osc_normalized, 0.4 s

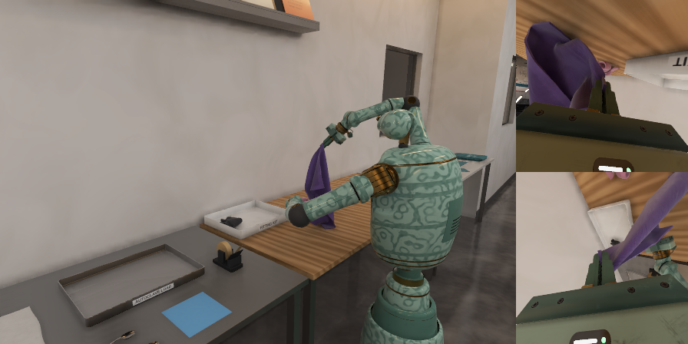R 545 -122 451, 66 24 -71, -75 17 -64, 3. L 569 28 109, 41 -79 -46, 89 46 0, 3. Base. Camera -448 1374 706, 69 -69 -22, -71 -71 -1

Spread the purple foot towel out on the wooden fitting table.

[0.056, -0.124, -0.074, -0.083, -0.033, -0.012, 1.00, 0.037, 0.261, 0.265, 0.147, 0.075, -0.007, 1.00, 0.000, 0.000, 0.000]
